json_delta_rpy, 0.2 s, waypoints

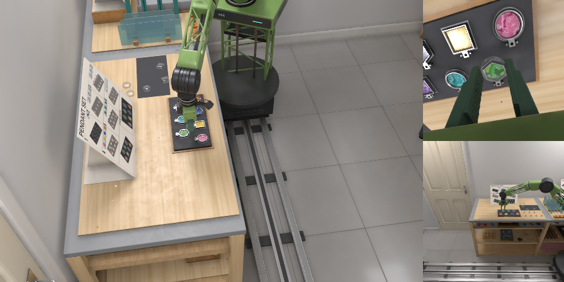R 1079 146 67, 0 0 -100, 87 49 0, 32. Base. Camera 2161 705 1359, -61 -26 -75, -37 93 -3

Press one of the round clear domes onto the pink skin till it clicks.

{"arm": {"position": {"x": 5.2, "y": 40.6, "z": -7.0}, "rotation": {"roll": 0.0, "pitch": -0.2, "yaw": 0.6}, "grip": 0.26}, "base": {"forward": 0.4, "left": 0.0, "turn_left": 0.0}}
